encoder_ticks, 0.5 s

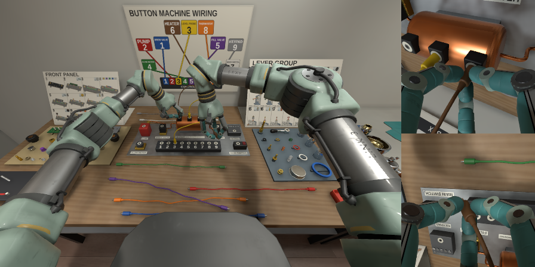R joints 102 8 -99 73 -122 130 140, 515 -59 164, -16 -24 -96, 52 80 -29, 9, tips 0 -14 145, 9 6 145, -9 7 145. L joints 81 19 -65 47 -121 89 119, 719 117 118, 26 -44 -86, -45 73 -51, 8, tips 0 10 142, 9 -9 144, -9 -9 144. Torso joints 306. Base. Head 0 42. Camera 108 1 547, 74 0 -68, 0 -100 0
3206,2139,925,2877,659,3529,3638,9,0,-14,145,9,6,145,-9,7,145,2967,2261,1313,2585,673,3062,3401,8,0,10,142,9,-9,144,-9,-9,144,306,0,0,2048,2049,2531

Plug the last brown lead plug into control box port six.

3207,2139,925,2878,659,3530,3638,0,0,-6,141,-5,2,137,6,0,135,2976,2256,1309,2576,674,3071,3399,0,0,3,139,-11,3,130,12,1,130,306,0,0,2048,2049,2531
